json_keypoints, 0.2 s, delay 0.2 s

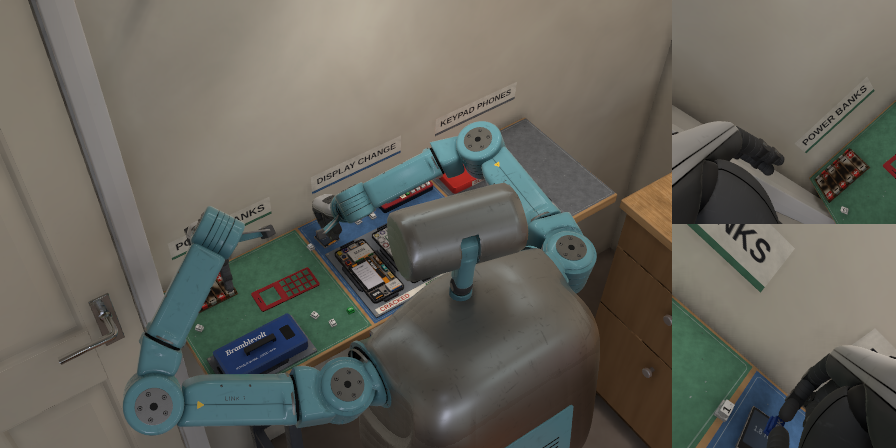R 587 -36 37, 5 0 -100, 100 -5 5, 2, tips 18 34 106, 19 57 108, 7 44 63. L 413 299 323, 0 0 -100, -100 0 0, 96, tips 15 12 123, 21 -106 124, 4 -106 125. Base. Camera -590 612 1551, 58 -33 -74, -53 -84 -4
{"right": {"points": [581.2, -35.9, 156.9, 575.8, -35.1, 36.5, 597.7, -36.2, 37.5], "thumb": [17.8, 34.0, 106.4], "index": [18.6, 57.4, 107.9], "middle": [6.6, 44.4, 63.2]}, "left": {"points": [412.8, 299.3, 443.4, 354.8, 299.2, 323.4, 470.8, 299.2, 323.4], "thumb": [15.2, 12.0, 123.1], "index": [21.2, -105.7, 124.2], "middle": [4.1, -106.2, 125.3]}, "base": [0.0, 0.0, 0.000]}

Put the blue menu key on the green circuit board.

{"right": {"points": [552.0, -132.4, 168.8, 547.1, -131.0, 48.5, 565.7, -138.2, 49.3], "thumb": [18.0, 38.6, 104.0], "index": [19.4, 52.7, 105.6], "middle": [6.6, 43.9, 63.8]}, "left": {"points": [413.0, 299.4, 443.4, 355.1, 299.4, 323.4, 471.1, 299.4, 323.5]}}
